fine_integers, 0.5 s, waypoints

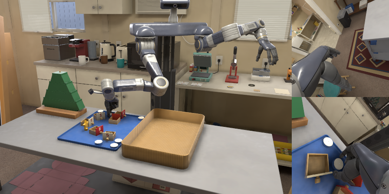R 152 -468 25, 0 0 -100, -93 36 0, 29, tips 15 17 124, 15 77 125, 7 44 74, -10 40 66, -22 39 60. L 366 472 336, 0 0 -100, -100 0 0, 96, tips 15 12 123, 21 -106 124, 4 -106 125, -13 -107 122, -28 -104 102. Base. Camera 1631 -737 629, -90 31 -32, 32 95 0
15207,-46823,2504,-17742,25895,-1,2892,1496,1666,12419,1527,7748,12512,651,4368,7430,-1012,4012,6592,-2175,3928,5962,36579,47241,33556,-22212,22210,15,9600,1509,1203,12307,2108,-10567,12423,401,-10621,12530,-1251,-10688,12155,-2812,-10438,10221,0,0,0

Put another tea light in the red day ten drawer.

14977,-46663,2281,-17890,25808,9,1340,1496,2766,12419,1528,6624,12513,650,4373,7477,-1028,4005,6612,-2093,3944,5914,36593,47209,33563,-22221,22213,41,9600,1509,1203,12307,2108,-10567,12423,401,-10621,12530,-1251,-10688,12155,-2812,-10438,10221,83,-18,2
